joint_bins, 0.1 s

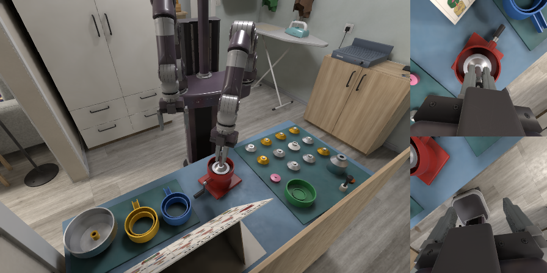R joints 12 -6 24 134 0 20 0, 310 -245 211, 14 -3 -99, -21 -98 0, 94. L joints -33 41 13 82 4 29 -13, 496 -99 150, 19 -16 -97, -66 -75 0, 16. Torso joints 693. Base. Camera 1025 -317 740, -74 21 -64, 29 96 -1

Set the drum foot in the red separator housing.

128 128 128 128 128 128 128 255 128 128 128 128 128 129 128 151 128 128 128 128
